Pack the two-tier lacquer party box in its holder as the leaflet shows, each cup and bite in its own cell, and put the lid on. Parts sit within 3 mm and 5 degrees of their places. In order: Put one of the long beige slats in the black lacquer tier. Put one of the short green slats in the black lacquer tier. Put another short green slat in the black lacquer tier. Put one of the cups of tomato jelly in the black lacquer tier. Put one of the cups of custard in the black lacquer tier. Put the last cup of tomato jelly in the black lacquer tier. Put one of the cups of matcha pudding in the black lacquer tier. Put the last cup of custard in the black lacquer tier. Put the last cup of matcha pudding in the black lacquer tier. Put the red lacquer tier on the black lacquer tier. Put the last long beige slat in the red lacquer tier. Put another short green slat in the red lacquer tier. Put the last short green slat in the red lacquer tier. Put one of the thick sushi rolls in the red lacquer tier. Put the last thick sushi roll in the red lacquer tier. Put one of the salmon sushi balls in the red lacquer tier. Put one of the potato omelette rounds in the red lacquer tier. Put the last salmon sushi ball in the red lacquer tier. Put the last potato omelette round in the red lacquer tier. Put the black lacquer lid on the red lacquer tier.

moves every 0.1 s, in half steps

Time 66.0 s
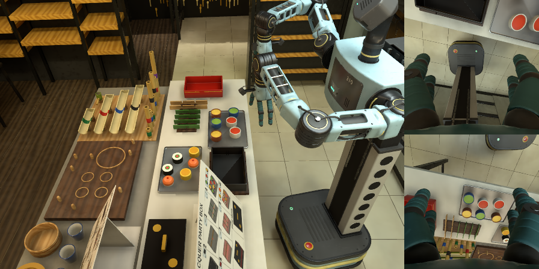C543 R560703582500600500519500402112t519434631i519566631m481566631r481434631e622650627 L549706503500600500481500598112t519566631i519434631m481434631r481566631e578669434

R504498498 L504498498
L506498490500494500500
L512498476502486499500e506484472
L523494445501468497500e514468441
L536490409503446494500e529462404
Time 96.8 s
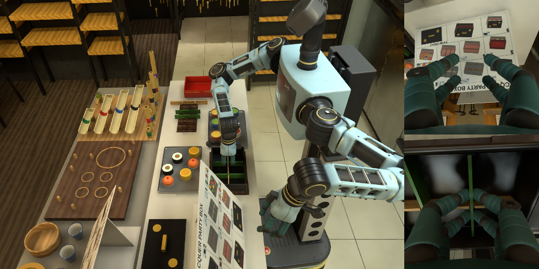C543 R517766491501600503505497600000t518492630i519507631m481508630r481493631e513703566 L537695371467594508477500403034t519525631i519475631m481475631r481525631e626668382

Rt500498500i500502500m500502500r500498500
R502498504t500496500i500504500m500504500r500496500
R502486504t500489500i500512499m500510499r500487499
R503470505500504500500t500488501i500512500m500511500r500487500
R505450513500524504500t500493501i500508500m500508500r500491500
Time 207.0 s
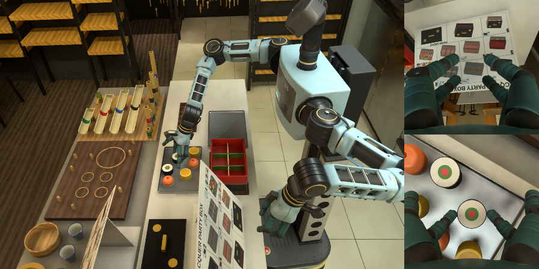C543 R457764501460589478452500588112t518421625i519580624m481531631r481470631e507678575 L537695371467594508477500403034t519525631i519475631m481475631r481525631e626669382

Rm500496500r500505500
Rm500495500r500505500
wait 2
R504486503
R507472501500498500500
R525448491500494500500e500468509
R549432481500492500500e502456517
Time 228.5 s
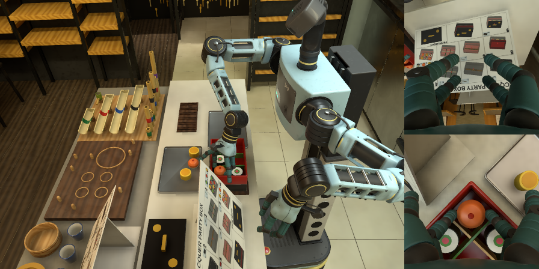C543 R505746463466588468431500572112t518421625i519580624m481529632r481469632e505661546 L537695371467594508477500403034t519525631i519475631m481475631r481525631e626668382

R502522504
R502516504
hold
R501504502
hold
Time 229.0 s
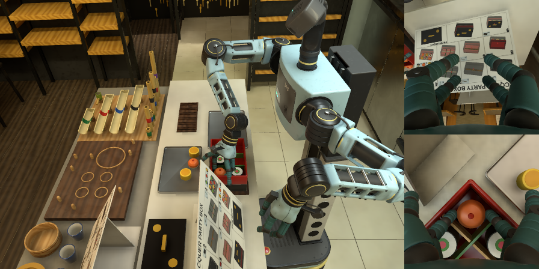C543 R504749463466588468431500572112t518421625i519580624m481529632r481469632e505663546 L537695371467594508477500403034t519525631i519475631m481475631r481525631e626668382

hold
hold
Rm500504500r500498500
Rm500505500r500497500
Rm500505500r500496500
Rm500502500r500498500
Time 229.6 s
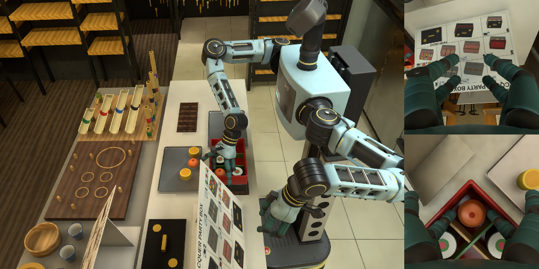C543 R504749463466588468431500572112t518421625i519580624m481533632r481467632e505663546 L537695371467594508477500403034t519525631i519475631m481475631r481525631e626668382

hold
Rr500500499
Rm500500499r500499499
hold
Rr500501500
Rr500501500
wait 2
R504486503
R504468503
R501436502500502500500
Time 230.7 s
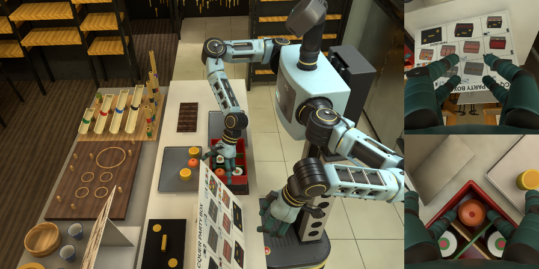C543 R505747463466588468431500572112t518421625i519580624m481532631r481468631e505662546 L537695371467594508477500403034t519525631i519475631m481475631r481525631e626668382

R494416505500504500500e507446517
R464420517500516500500
R432448529500528500500
R401498540502540499500
R389542547502544499500
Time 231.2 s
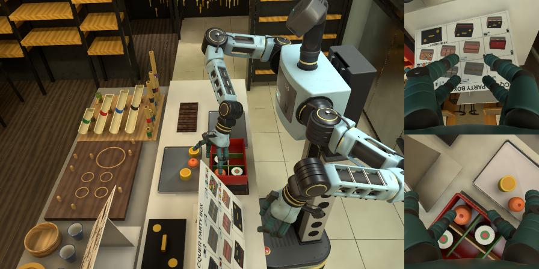C543 R495735467462588472441500581112t518421625i519580624m481532631r481468631e505655551 L537695371467594508477500403034t519525631i519475631m481475631r481525631e626668382

R385574549502546499500
R385584549500544500500
R394584547500542500500
R407578542499538503500
R436566529499528503500
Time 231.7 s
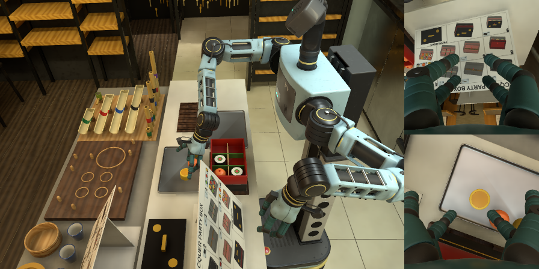C543 R472751476457589486469500595112t518421625i519580624m481532631r481468631e504666552 L537695371467594508477500403034t519525631i519475631m481475631r481525631e626668382

R465552516499518503500
R489532508
hold
hold
hold
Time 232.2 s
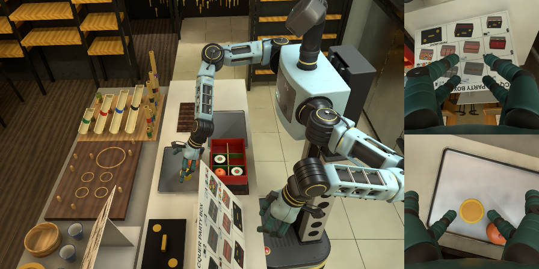C543 R467758478455589489476500597112t518421625i519580624m481532631r481468631e504671550 L537695371467594508477500403034t519525631i519475631m481475631r481525631e626668382

hold
R501504502
R501510502
R503522501
R503528501
R503528501
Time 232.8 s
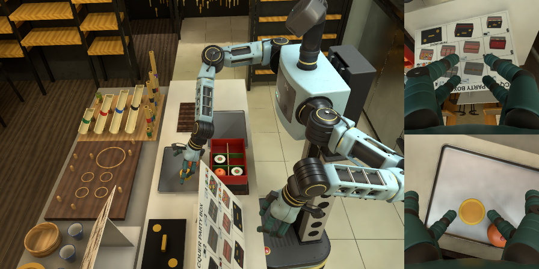C543 R467761478455589489476500597112t518421625i519580624m481532631r481468631e504673549 L537695371467594508477500403034t519525631i519475631m481475631r481525631e626668382

R502522504
R502514504500500500500e501504488
hold
hold
hold
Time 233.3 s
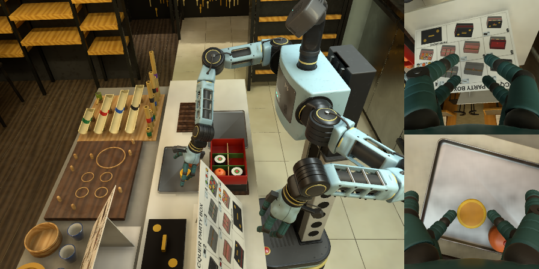C543 R467764478455589489476500597112t518421625i519580624m481532631r481468631e504674548 L537695371467594508477500403034t519525631i519475631m481475631r481525631e626668382

hold
Rm500497501r500504500
hold
Rm500496500r500504500
Rm500495500r500505500
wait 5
R501486502500502500500
R505472504500506500500
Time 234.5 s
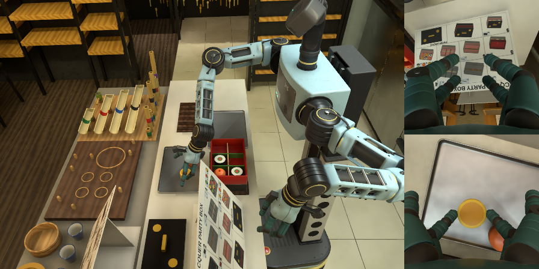C543 R467763478455589490477500597112t518421625i519580624m481530632r481470632e504674548 L537695371467594508477500403034t519525631i519475631m481475631r481525631e626668382

R516448521500520500500
R532432540500534500500
R552416561501550502500
R568410575501560502500
R584404578501566502500
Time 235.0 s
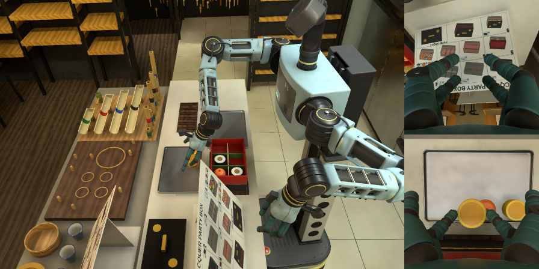C543 R476748488453588502505500600112t518421625i519580624m481530632r481470632e504665554 L537695371467594508477500403034t519525631i519475631m481475631r481525631e626668382

R591404574500570500500
R600404565502570499500
R606406555502570499500e510452502
R612422541504570500500
R611448530504568500500
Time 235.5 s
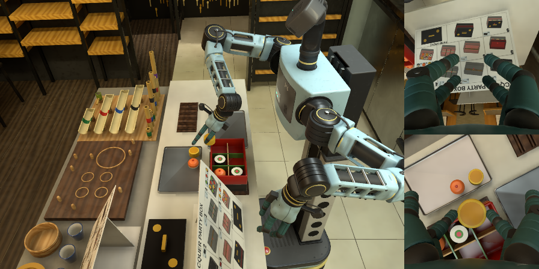C543 R497730500460588523552501586112t518421625i519580624m481530632r481470632e505655558 L537695371467594508477500403034t519525631i519475631m481475631r481525631e626668382

R584506519504560500500
R551556512502548499500
R523576506502530499500
R509562504
R504536503
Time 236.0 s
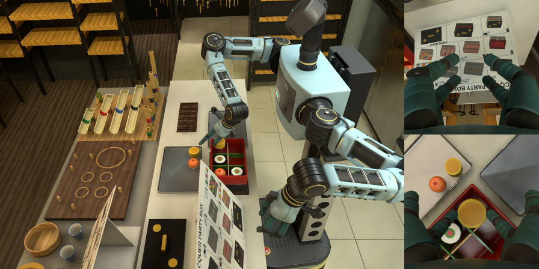C543 R506739502467588534572500569112t518421625i519580624m481530632r481470632e504660551 L537695371467594508477500403034t519525631i519475631m481475631r481525631e626668382

hold
hold
hold
hold
R501504502
R502510504
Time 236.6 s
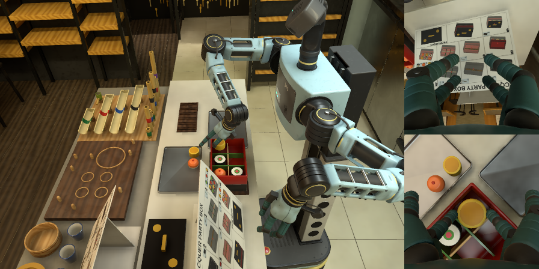C543 R506741502467588534572500569112t518421625i519580624m481530632r481470632e504661551 L537695371467594508477500403034t519525631i519475631m481475631r481525631e626668382

R504520503
R504528503
R501530502
R501528502
R501522502
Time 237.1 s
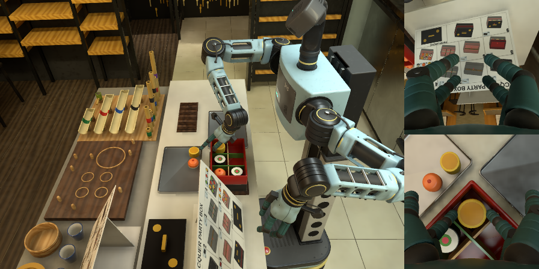C543 R506746502467588534572500569112t518421625i519580624m481530632r481470632e504664550 L537695371467594508477500403034t519525631i519475631m481475631r481525631e626668382

R504516503
R502510504
R501504502
hold
hold
hold
